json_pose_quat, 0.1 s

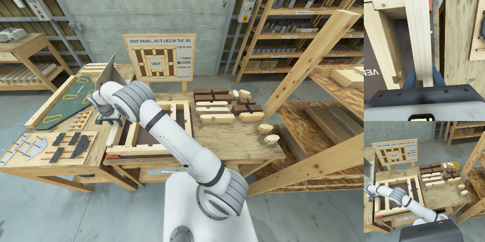R 470 543 91, 0 0 -100, 0 100 0, 37. Base. Head -2 52. Camera -1 148 718, 62 -2 -79, -4 -100 0
{"arm": {"position": [0.470, 0.543, 0.091], "rotation": [0.002, 0.000, 1.000, 0.000], "gripper": 0.037}, "base": [0.000, 0.000, 0.000], "head": [-0.037, 0.907]}

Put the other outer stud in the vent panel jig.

{"arm": {"position": [0.471, 0.543, 0.078], "rotation": [0.003, 0.000, 1.000, 0.000], "gripper": 0.026}, "head": [-0.036, 0.905]}
